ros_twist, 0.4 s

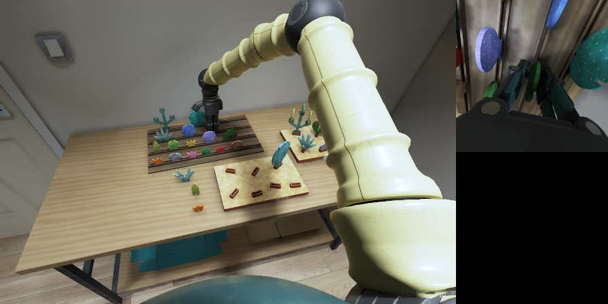R 918 -227 51, 0 0 -100, 100 -9 0, 28. Base. Camera 127 -28 701, 66 -23 -71, -33 -94 0

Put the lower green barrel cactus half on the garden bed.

twist: {linear: {x: -0.001, y: 0.000, z: -0.002}, angular: {x: 0.01, y: 0.00, z: 0.02}}
gripper: {position: 0.000}
cmd_vel: {linear: {x: 0.000, y: 0.000}, angular: {z: 0.000}}
